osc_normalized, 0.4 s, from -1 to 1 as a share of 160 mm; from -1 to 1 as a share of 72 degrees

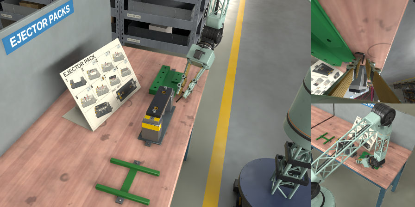R 87 -674 28, 73 -22 -64, 29 96 0, 22. Camera 1184 -546 821, -76 -18 -63, -28 96 6

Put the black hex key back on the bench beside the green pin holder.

[-0.015, 0.126, 0.359, 0.036, 0.032, -0.040, 0.33]
